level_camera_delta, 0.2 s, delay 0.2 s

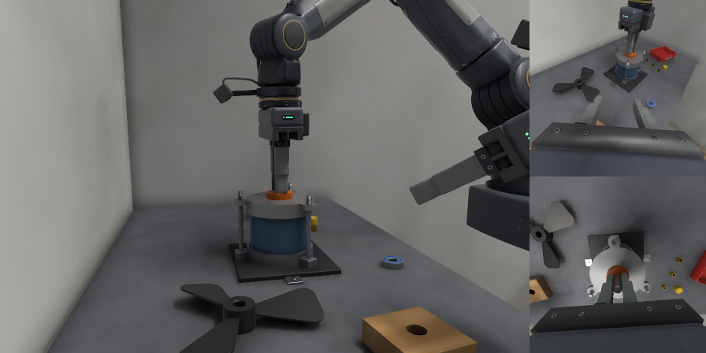R 23 108 614, 1 100 0, -19 0 98, 13. L 187 79 420, -64 53 55, 65 0 76, 56. Base. Camera 235, 0 15 99, 100 1 0

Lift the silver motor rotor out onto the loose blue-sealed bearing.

R501494501500500500487 L500500500 B500500500
